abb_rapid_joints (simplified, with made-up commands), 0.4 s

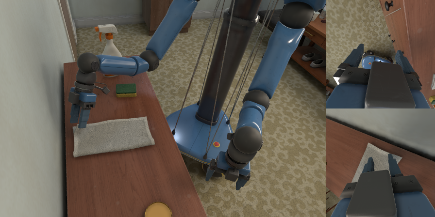R joints 17 38 81 14 -87 1, 730 -356 82, 57 8 -82, -18 -96 -22, 43. L joints -2 40 77 0 -112 13, 657 200 37, 7 0 -100, 20 -98 2, 94. Torso joints 544. Camera 1071 121 737, -63 -26 -73, -46 89 8
T_ROB_R: MoveAbsJ [16.9,37.8,81.2,14.2,-86.9,0.9], v10, fine, tool0;
T_ROB_R: g_MoveTo 42.7;
T_ROB_L: MoveAbsJ [-1.5,39.6,76.9,0.1,-112.3,13.3], v10, fine, tool0;
T_ROB_L: g_MoveTo 94.0;
Set_torso [543.9];

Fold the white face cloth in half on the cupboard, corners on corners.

T_ROB_R: MoveAbsJ [16.5,41.9,84.7,14.0,-94.3,3.0], v150, fine, tool0;
T_ROB_R: g_MoveTo 60.1;
